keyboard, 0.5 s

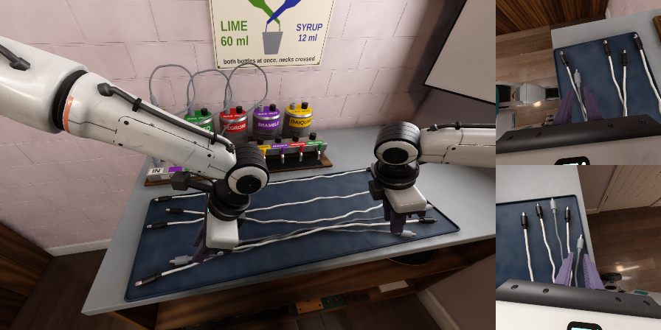R 375 416 261, 42 91 -5, -12 1 -99, 24. L -111 414 190, -42 91 -5, -13 0 99, 24. Base. Camera 470, 0 65 76, 100 0 0

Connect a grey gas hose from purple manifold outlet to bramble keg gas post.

R> d12 f1 s2 k4 x3 L> a62 f7 s8 x12
